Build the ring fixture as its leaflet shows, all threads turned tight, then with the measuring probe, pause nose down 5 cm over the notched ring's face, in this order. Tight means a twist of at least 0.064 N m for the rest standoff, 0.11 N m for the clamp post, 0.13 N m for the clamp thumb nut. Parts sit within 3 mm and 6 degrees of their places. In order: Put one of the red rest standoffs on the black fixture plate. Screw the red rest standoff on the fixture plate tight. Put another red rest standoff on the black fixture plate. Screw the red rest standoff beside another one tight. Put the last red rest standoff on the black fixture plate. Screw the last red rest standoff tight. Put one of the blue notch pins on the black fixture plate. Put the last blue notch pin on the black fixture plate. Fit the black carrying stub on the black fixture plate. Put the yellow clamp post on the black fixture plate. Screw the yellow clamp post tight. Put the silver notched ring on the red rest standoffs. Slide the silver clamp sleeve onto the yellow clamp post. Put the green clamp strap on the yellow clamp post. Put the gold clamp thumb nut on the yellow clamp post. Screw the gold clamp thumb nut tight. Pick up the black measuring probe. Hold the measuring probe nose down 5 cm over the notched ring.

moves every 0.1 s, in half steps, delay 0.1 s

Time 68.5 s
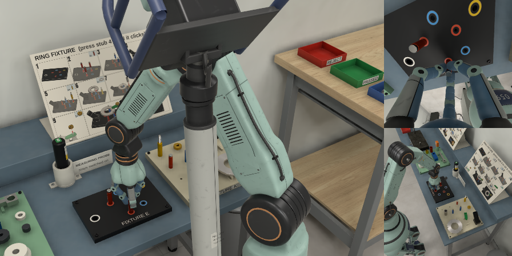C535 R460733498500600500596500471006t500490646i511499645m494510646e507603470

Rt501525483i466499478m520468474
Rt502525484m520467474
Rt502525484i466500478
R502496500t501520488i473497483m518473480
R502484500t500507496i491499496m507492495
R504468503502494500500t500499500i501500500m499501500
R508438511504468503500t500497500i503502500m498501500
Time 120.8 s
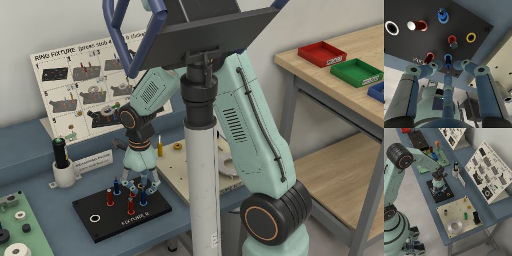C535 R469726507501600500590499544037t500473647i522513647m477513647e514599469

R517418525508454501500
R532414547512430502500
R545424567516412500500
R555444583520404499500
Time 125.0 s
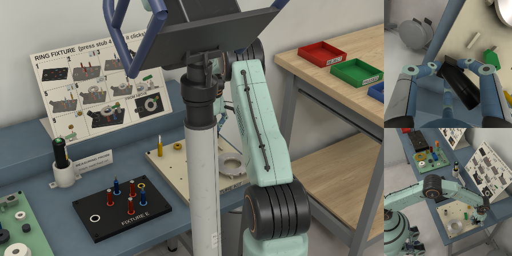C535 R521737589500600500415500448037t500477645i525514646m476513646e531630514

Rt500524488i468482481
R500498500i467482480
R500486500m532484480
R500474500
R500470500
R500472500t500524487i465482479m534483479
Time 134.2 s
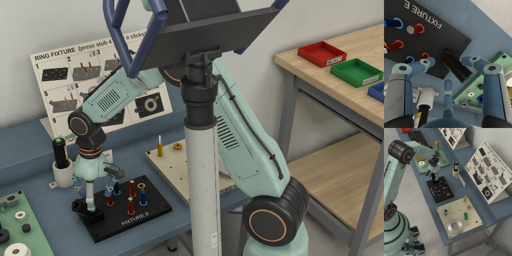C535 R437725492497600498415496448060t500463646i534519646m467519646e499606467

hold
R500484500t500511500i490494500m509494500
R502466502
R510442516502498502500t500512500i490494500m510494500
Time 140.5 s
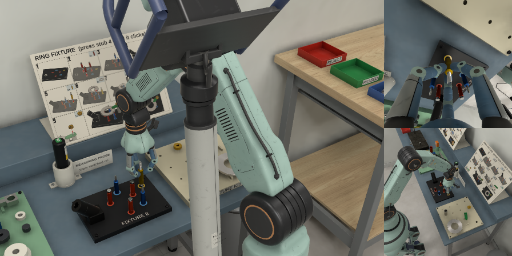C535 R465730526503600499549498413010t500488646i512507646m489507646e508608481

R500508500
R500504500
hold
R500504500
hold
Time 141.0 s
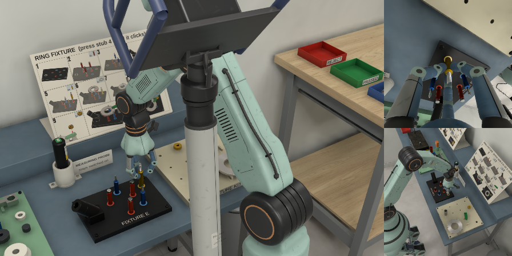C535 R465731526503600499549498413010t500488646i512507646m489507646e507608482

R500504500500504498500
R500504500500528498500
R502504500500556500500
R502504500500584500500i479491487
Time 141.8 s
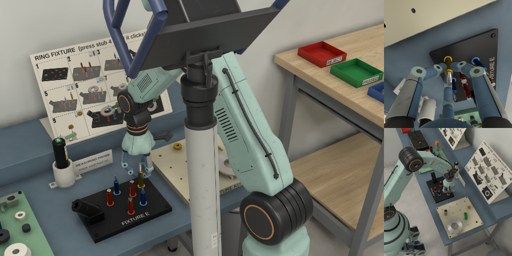C535 R466731526501600497450498414010t500489646i512507646m489507646e508609482

R502504500500616500500
R502502500500616500500
R502502500500618500500
R502504500500616500500
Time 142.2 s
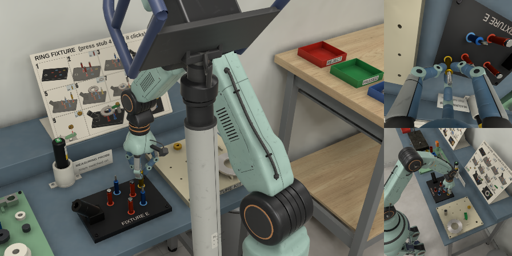C535 R466731526498600497401498483010t500489646i512507646m489507646e509608482

R502502500500616500500
R502502500500616500500
R500502500500616500500
R500502500500614500500
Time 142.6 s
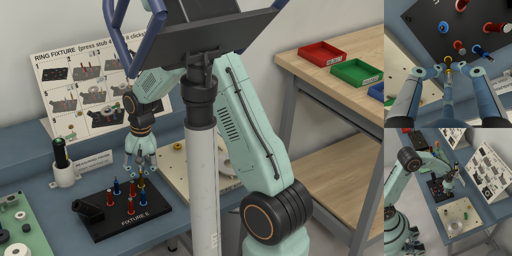C535 R466731526497600500424498565010t500489646i512507646m489507646e510607481

R500502500500616500500
R500502500500616500500
R500502500500616500500
R500502500500616500500
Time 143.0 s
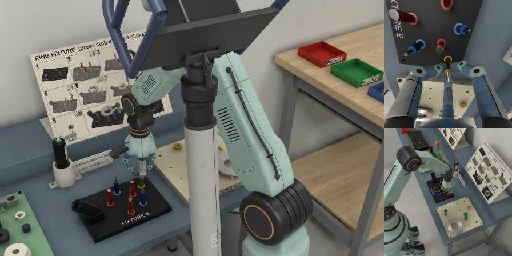C535 R466731526498600502501498600010t500489646i512507646m489507646e509606480

R500502500500614500500
R500502500500616500500
R500502500500616500500
R500502500500616500500t501513493i478492486m517488488
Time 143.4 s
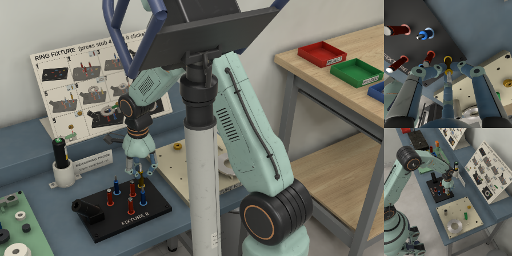C535 R465731526500600503577498564010t500488646i512507646m489507646e508607480

R500502500500616500500
R500502502500616500500
R500502500500612500500
R500502500500596500500
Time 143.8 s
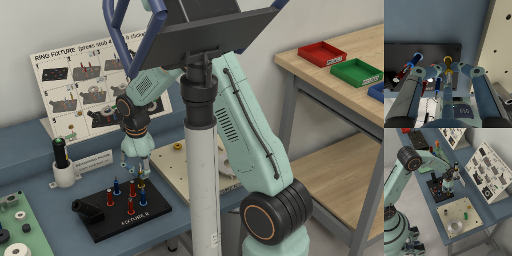C535 R465731526503600502599498483010t500488646i512507646m488506646e508608481

R502502500500574498500
R502502500500540498500
R500502500500512500500
hold
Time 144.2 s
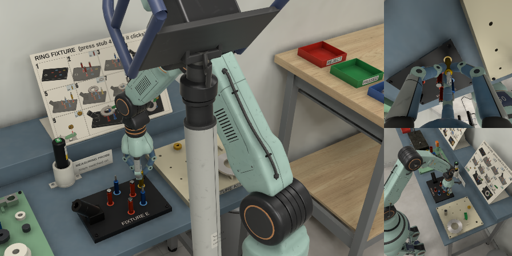C535 R465731526503600501587498450010t500488646i512507645m488506646e507608481

Ri480491487m519490488
Rt500510495i484493491m514492492
R500502498500494500500t500504499i494498498m505497498
R500502498500484500500t500499500i501501500m499500500
R502502498500464500500t500497500i502502500m497501500
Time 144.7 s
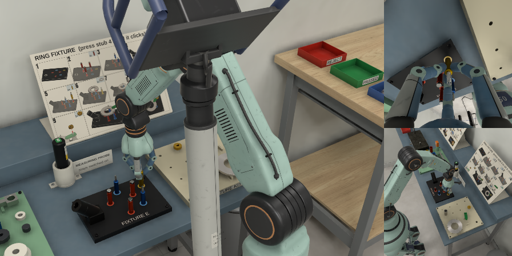C535 R465731526503600501588498453011t500487646i512507646m487506646e507608481

R502502498500440500500t500495499i504502499m496503499
R500502498500414500500m497502500
R500500498502396500500i502501500m498502500
R502498498502388500500t500498501
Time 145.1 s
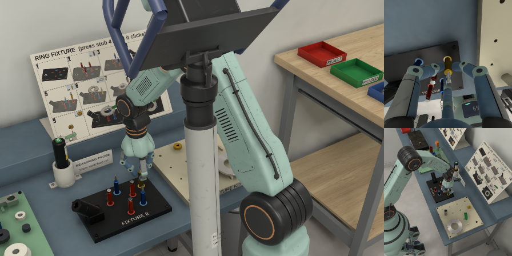C535 R465731526502600503600498503020t500483645i516509645m484508646e508607480

R502496498502386500500t500498501i501500501m499501501
R502498498500386500500t500498501i501500501m499501501
R502498500500386498500
R502498500502386498500
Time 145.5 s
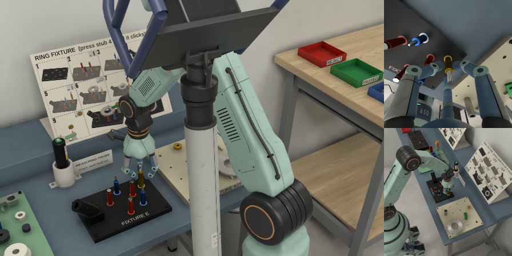C535 R466731525499600504563497578023t500481646i517510646m483509647e509606479

R502500500502386500500t500499500i501500500m500501500
R504500501500386500500
R502500500500388498500
R500500502502388498500
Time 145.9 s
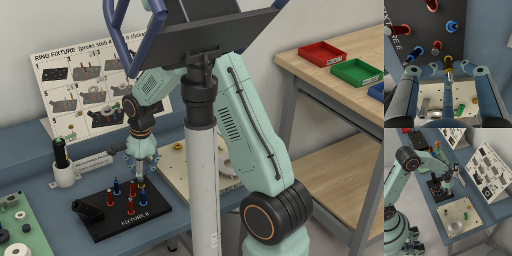C535 R466731525496600503481496598024t500480646i518510646m483510647e510606480

R500500502502386498500
R500500502502386498500
R500500502502386498500
R500500502502386498500
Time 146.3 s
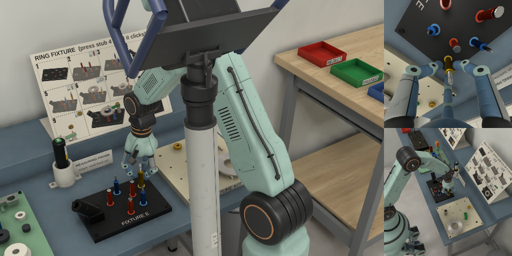C535 R466731526496600502419496559025t500480646i518510646m483510647e510606480

R500500502502386498500
R498500502503386496500
R498500502503386496500
R498500500503386496500
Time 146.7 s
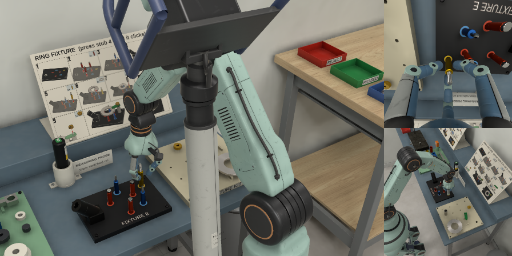C535 R466731526498600500406498466025t500480646i518510646m483510647e509607481

R498500500502390498500
R498500500502406498500
R500500500502430498500
R500500500500460498500
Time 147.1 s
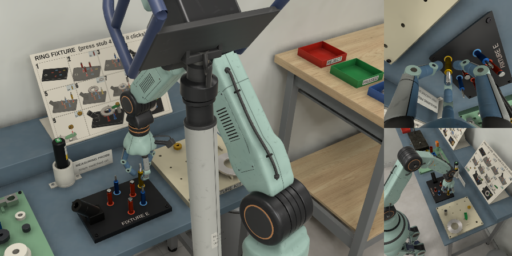C535 R466731526500600500455500411025t500480646i518510646m483510647e509607481

hold
hold
hold
R500500500500506500500t500505500i496498500m505497500
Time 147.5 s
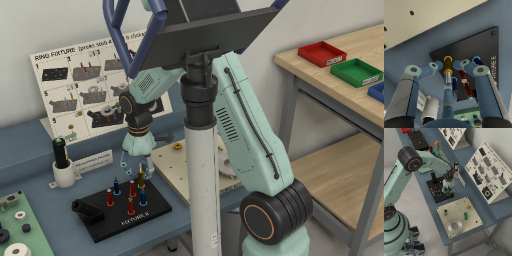C535 R466731526500600500465500406025t500480646i518510646m483510647e509607481

R500500500500510500500
R500500500500510500500t500505500i496498500m505497500
R500500500500510500500t500505500i495498500m505497500
R500500500500512500500t500505500i496498500m501499499
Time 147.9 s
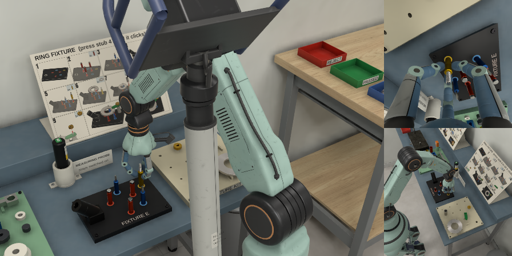C535 R466731526500600500459500409015t500485646i514508647m487508647e509607481

R500500500500514500500t500505500i495498500
R500502500500524500500t500503498i495497497m507495496
R500502500500538500500t500508495i488493493m515491492
R500500498500560500500t500511493i485492490m518489490
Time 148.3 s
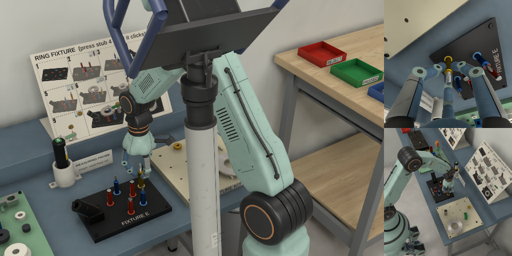C535 R466731526500600500445500416012t500487647i512507647m487508647e509607481

R500500500500582500500m516490491
R500500500500596500500i484494491m516490491
R500500500500602500500t500512493i482493489m517489489
R500500500500606500500t500514493i480492488m519488488
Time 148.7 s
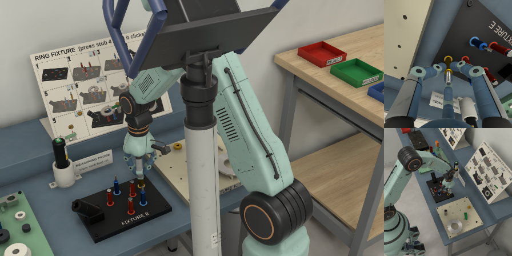C535 R466731526500600500406500465010t500488646i512506646m489507647e509607481

R500500500500606500500t500515492i479491487m520487487
R500498500500606500500
R500498500500606500500i479492487
R500500500500608500500
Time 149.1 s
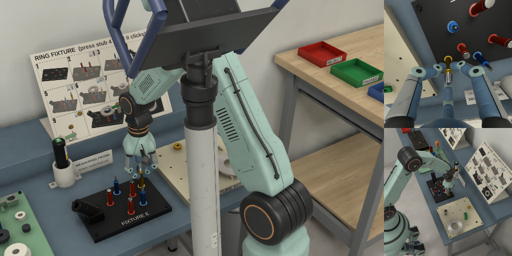C535 R466731526500600500406500534010t500488646i512505646m489507646e509607481

R500500500500606500500
R500498502500606500500
R500498502500608500500
R502500502500606502500
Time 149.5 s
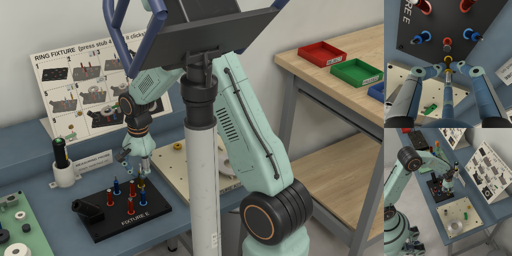C535 R466731526501600500470500595010t500488646i512505646m489507646e508608481

R502500502500606502500
R502498502500608500500
R500500502500608500500
R502500500500606500500i478494487m519487488
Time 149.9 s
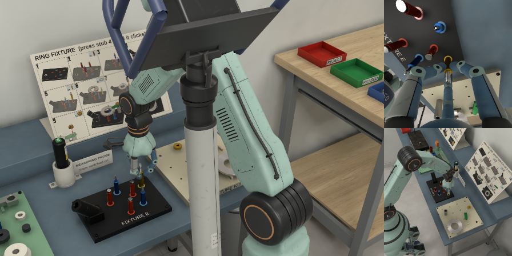C535 R466731526500600500549500587010t500487646i512505646m489507646e508608481

R502498500500606500500
R502500502500606500500
R502500500500606500500
R502500500500608500500
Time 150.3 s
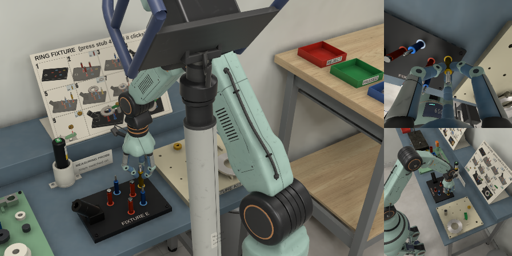C535 R466731526500600500597500525010t500487646i512506646m489506647e508608481

R502500500500602500500
R502500500500588500500
R502500500500570500500
R502498500500540500500
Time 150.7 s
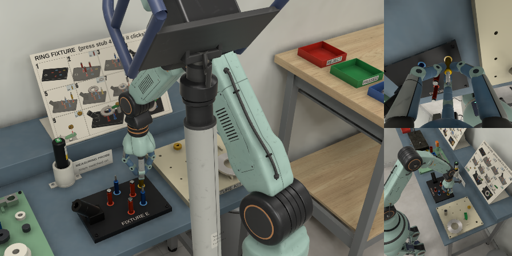C535 R466731526500600500590500456010t500488646i512506646m488506647e508608481

hold
hold
R502500500500494500500t500512494i484494491m515490491
R502500500500484500500t500504498i494498497m505497497
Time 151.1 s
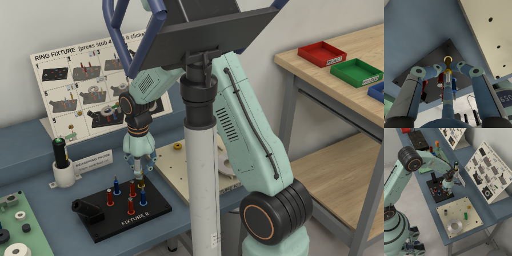C535 R466731526500600500584500446010t500488646i512506646m488506647e508608481

R502498500500464500500t500499500i501500500m499501500
R502500500500440500500t500497500i503502500m498502500
R500500498500414500500t500496500i505502500m497503500
R500500498500396500500t500494499i506503500m495504499
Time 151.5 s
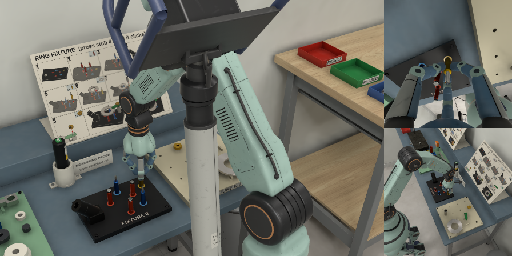C535 R466731526500600500597500477015t500484647i513507646m486508647e509608481

R500500500500388500500t500495500i504503501m496503500
R500500500500388500500t500497500
R500500500500388500500i500501500m499500500
R500500500500388500500
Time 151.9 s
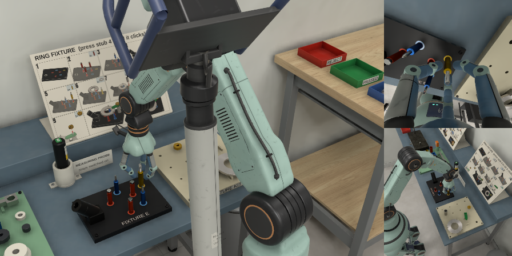C535 R466731526501600500582500558026t500479646i518510647m482511647e508608481

R500500500500388500500
R500500500500386502500m501500500
R500500500500386502500
R500500502500386500500
